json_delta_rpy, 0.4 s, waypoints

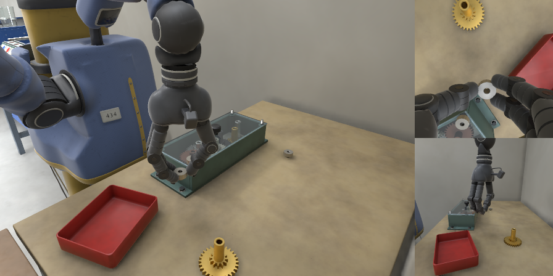R 651 -184 956, -2 0 -100, -57 -82 1, 16, tips 0 -19 176, 15 20 178, -15 20 178. Base. Camera 1000 -501 1283, -58 65 -48, 74 67 0

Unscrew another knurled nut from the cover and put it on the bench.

{"arm": {"position": {"x": 27.2, "y": -13.0, "z": -63.0}, "rotation": {"roll": -0.1, "pitch": -0.8, "yaw": -42.5}, "grip": 0.01, "thumb": {"thumb_x": 0.0, "thumb_y": 10.2, "thumb_z": -3.8}, "index": {"index_x": 0.0, "index_y": -8.3, "index_z": -2.7}, "middle": {"middle_x": 0.0, "middle_y": -8.3, "middle_z": -2.8}}, "base": {"forward": 0.1, "left": -0.1, "turn_left": 0.0}}
